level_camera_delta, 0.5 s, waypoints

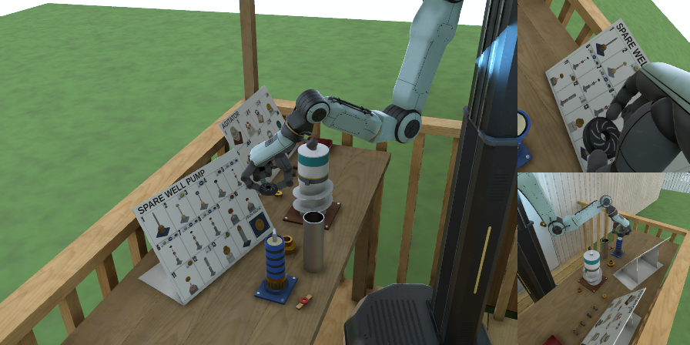R -6 730 1176, 0 100 0, -100 0 -2, 29, tips 21 23 131, 22 87 131, 8 54 76, -13 52 68. Base. Camera 994, -2 50 87, 100 4 0

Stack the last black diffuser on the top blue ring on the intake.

R511531396499513501485t500508498i501492498m500499501r500500500
